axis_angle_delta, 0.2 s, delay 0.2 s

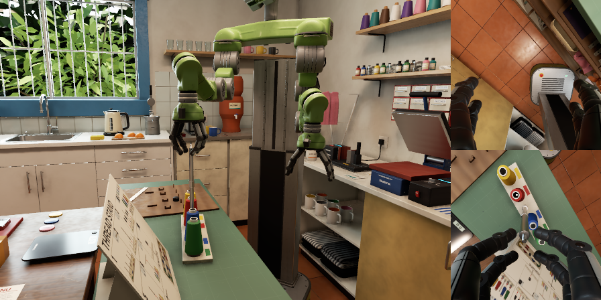R 644 -29 308, 0 1 -100, -18 98 1, 23, tips 18 -20 147, 18 19 146, -18 19 146, -18 -19 147. L 358 288 207, 0 0 -100, 0 -100 0, 126, tips 18 74 147, 18 -74 147, -18 -74 147, -18 74 147. Base. Camera 1414 523 484, -86 -47 -18, -48 88 1

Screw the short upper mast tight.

right position: -0.9 1.2 0.0; rotation: 0.00 0.00 1.00 47.9; gripper: 2.3; thumb: 0.0 0.0 0.0; index: 0.0 0.0 0.0; middle: 0.0 0.0 0.0; ring: 0.0 0.0 0.0
left position: 0.0 0.0 0.0
base: 0.0 0.0 0.0
